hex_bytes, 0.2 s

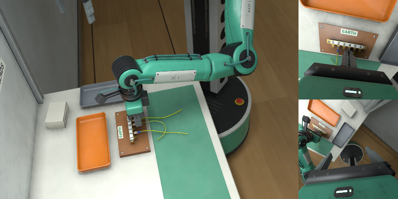R -292 585 945, 0 100 0, -80 0 60, 110. L -147 875 754, 0 100 -1, -14 1 99, 3. Camera 912, -9 72 69, 99 13 0

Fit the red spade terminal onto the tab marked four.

7FB7FE7FE8008008000007FA8027FE800800800FFB
